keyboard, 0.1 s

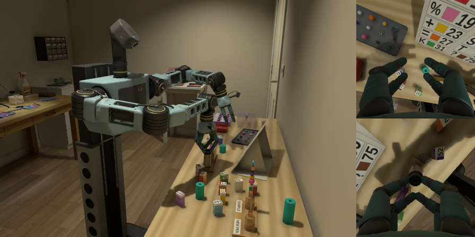R 125 477 1126, 0 100 0, -96 0 -28, 17, tips 19 -17 130, 19 16 131, -19 5 127, -19 -5 127. L 269 404 1342, 34 94 -3, -10 0 -100, 33, tips 19 25 131, 19 -25 131, -19 -25 131, -19 25 131. Base. Camera 575, 0 28 96, 100 1 0

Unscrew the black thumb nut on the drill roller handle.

R> a3 s3 q12 x15 L> x1
